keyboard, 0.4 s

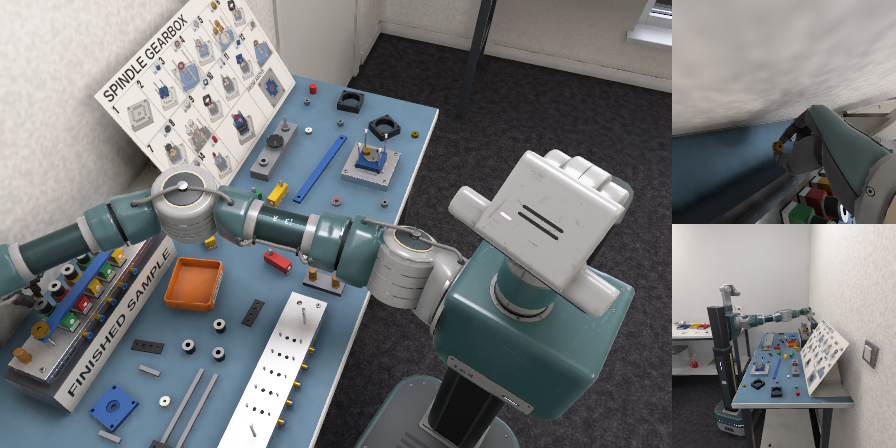R -529 829 483, 19 98 8, -42 1 91, 4, tips 15 34 124, 15 61 125, 7 44 67, -10 41 60, -21 40 55. Base. Camera 915, 0 79 61, 100 0 0

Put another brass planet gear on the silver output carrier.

> d13 r85 s6 x4
